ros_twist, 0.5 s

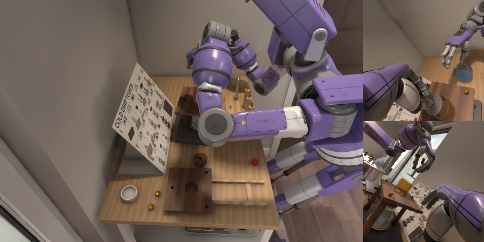R 407 -293 197, 37 47 -80, 50 63 60, 76, tips 15 1 125, 24 92 126, 6 92 126, -10 40 66. L 437 -109 303, 0 0 -100, -62 78 0, 5, tips 15 -35 125, 24 -56 125, 7 -56 126, -10 -40 63. Base. Camera 420 718 827, 9 -73 -68, -100 -7 -5

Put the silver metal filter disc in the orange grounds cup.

right_twist: {linear: {x: 0.000, y: 0.000, z: 0.000}, angular: {x: 0.00, y: 0.00, z: 0.00}}
right_gripper: {position: 0.076}
right_thumb: {thumb_x: 0.000, thumb_y: 0.000, thumb_z: 0.000}
right_index: {index_x: 0.000, index_y: 0.000, index_z: 0.000}
right_middle: {middle_x: 0.000, middle_y: 0.000, middle_z: 0.000}
right_ring: {ring_x: 0.000, ring_y: 0.000, ring_z: 0.000}
left_twist: {linear: {x: -0.003, y: -0.009, z: -0.030}, angular: {x: 0.00, y: 0.00, z: 0.00}}
left_gripper: {position: 0.000}
left_thumb: {thumb_x: 0.000, thumb_y: 0.000, thumb_z: 0.000}
left_index: {index_x: 0.000, index_y: 0.000, index_z: 0.000}
left_middle: {middle_x: 0.000, middle_y: 0.000, middle_z: 0.000}
left_ring: {ring_x: 0.000, ring_y: 0.000, ring_z: 0.000}
cmd_vel: {linear: {x: 0.000, y: 0.000}, angular: {z: 0.000}}
